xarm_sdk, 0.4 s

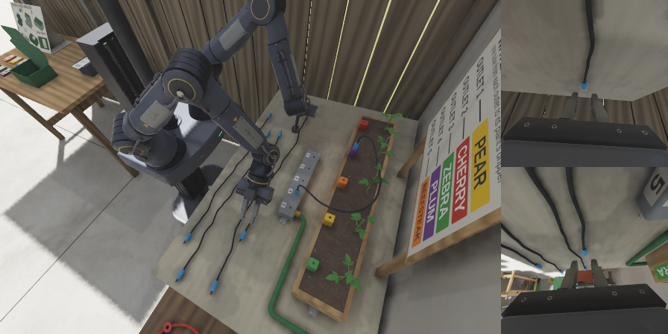R 464 -216 61, 2 -71 -71, 100 3 0, 25. L 459 340 60, -1 71 -70, -100 -1 0, 25. Base. Camera 679 -437 769, -35 46 -81, 87 48 -10
right.set_servo_cartesian([464.5, -216.2, 61.0, -179.9, 45.2, 91.6])
right.set_gripper_position(190)
left.set_servo_cartesian([458.5, 339.8, 60.2, -180.0, 45.2, -89.2])
left.set_gripper_position(191)
base.move(0.0, 0.0, 0.0)

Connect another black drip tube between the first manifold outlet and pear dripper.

right.set_servo_cartesian([465.0, -225.2, 52.8, -179.9, 45.1, 91.6])
left.set_servo_cartesian([459.4, 349.6, 52.5, -180.0, 45.1, -89.1])
base.move(0.0, 0.1, 0.0)
